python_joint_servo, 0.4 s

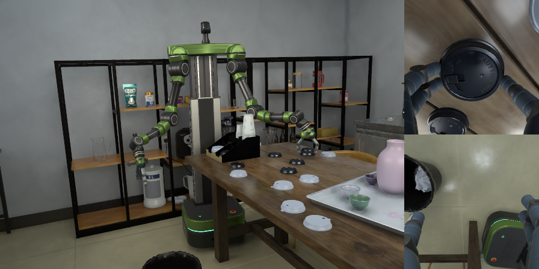R joints 47 16 62 40 -62 103, 464 -544 694, 0 0 -100, -97 -26 0, 126, tips 0 -74 145, 12 73 147, -12 73 147. L joints 28 21 72 -17 -57 -153, 582 519 805, 0 0 -100, 64 77 0, 76, tips 0 47 145, 12 -48 147, -12 -45 147. Torso joints 639. Base. Camera 2313 -525 1276, -97 20 -17, 21 98 -5
right.servo_j([0.827, 0.274, 1.074, 0.696, -1.091, 1.804])
right.gripper.move(0.126)
right.move_thumb(0.000, -0.074, 0.145)
right.move_index(0.012, 0.073, 0.147)
right.move_middle(-0.012, 0.073, 0.147)
left.servo_j([0.493, 0.372, 1.262, -0.291, -0.990, -2.673])
left.gripper.move(0.076)
left.move_thumb(0.000, 0.047, 0.145)
left.move_index(0.012, -0.048, 0.147)
left.move_middle(-0.012, -0.045, 0.147)
torso.move(0.639)
base.move(0.000, 0.000, 0.000)

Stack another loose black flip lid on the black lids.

right.move_thumb(0.000, -0.075, 0.145)
right.move_index(0.012, 0.074, 0.146)
left.servo_j([0.421, 0.243, 1.689, -0.297, -1.298, -2.695])
left.gripper.move(0.062)
left.move_thumb(0.000, 0.037, 0.145)
left.move_index(0.012, -0.038, 0.146)
left.move_middle(-0.012, -0.038, 0.146)
